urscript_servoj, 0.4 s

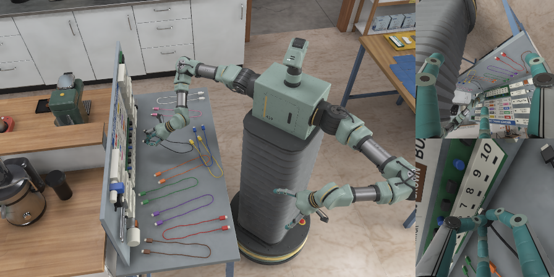R joints -23 82 -21 116 19 -79 -39, 363 -618 108, 53 -62 -58, -36 45 -82, 5, tips 0 -4 141, 14 3 144, -14 3 145. L joints 95 71 -96 122 -88 77 52, 383 230 286, -2 -53 -85, 88 39 -27, 142, tips 0 82 147, 71 -41 147, -71 -41 147. Torso joints 481. Base. Camera 1120 437 1491, -51 -43 -74, -61 79 -4
servoj([-0.4056, 1.4310, -0.3731, 2.0172, 0.3380, -1.3790, -0.6760]) # right
rq_move(246) # right
set_thumb([0.000, -0.004, 0.141]) # right
set_index([0.014, 0.003, 0.144]) # right
set_middle([-0.014, 0.003, 0.145]) # right
servoj([1.6581, 1.2393, -1.6728, 2.1309, -1.5359, 1.3361, 0.9048]) # left
rq_move(0) # left
set_thumb([0.000, 0.082, 0.147]) # left
set_index([0.071, -0.041, 0.147]) # left
set_middle([-0.071, -0.041, 0.147]) # left
set_torso([0.481])
set_base([0.000, 0.000, 0.0000])

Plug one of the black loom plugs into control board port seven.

servoj([-0.3156, 1.3665, -0.4058, 1.8936, 0.2234, -1.1765, -0.8449]) # right
rq_move(224) # right
set_thumb([0.000, 0.008, 0.133]) # right
set_index([-0.019, -0.008, 0.119]) # right
set_middle([0.020, -0.008, 0.119]) # right
set_base([0.000, 0.000, 0.0002])
